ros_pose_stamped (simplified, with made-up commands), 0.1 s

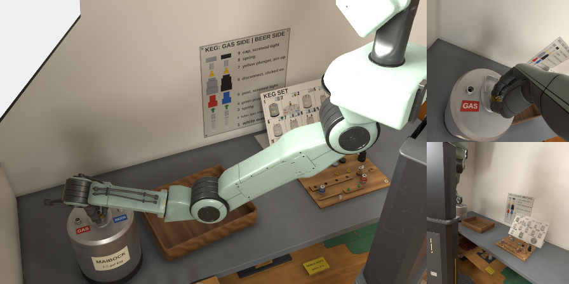R 681 332 1031, 0 0 -100, 59 -81 0, 12, tips 19 38 148, 31 69 150, 8 69 150, -13 51 68. Base. Camera -234 819 2115, 51 -58 -64, -76 -64 -3
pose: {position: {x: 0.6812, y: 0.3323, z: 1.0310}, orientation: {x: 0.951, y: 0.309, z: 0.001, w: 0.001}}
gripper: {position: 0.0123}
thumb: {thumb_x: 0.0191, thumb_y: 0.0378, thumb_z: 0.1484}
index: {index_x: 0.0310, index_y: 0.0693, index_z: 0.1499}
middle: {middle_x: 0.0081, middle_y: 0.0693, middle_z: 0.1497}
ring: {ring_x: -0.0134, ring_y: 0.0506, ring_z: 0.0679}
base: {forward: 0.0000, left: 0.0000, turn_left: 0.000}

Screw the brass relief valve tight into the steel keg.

pose: {position: {x: 0.6823, y: 0.3328, z: 1.0319}, orientation: {x: 0.974, y: 0.226, z: -0.001, w: 0.000}}
gripper: {position: 0.0003}
thumb: {thumb_x: 0.0200, thumb_y: 0.0443, thumb_z: 0.1463}
index: {index_x: 0.0305, index_y: 0.0653, index_z: 0.1484}
middle: {middle_x: 0.0081, middle_y: 0.0663, middle_z: 0.1482}
ring: {ring_x: -0.0134, ring_y: 0.0510, ring_z: 0.0675}
base: {forward: 0.0002, left: 0.0000, turn_left: 0.000}
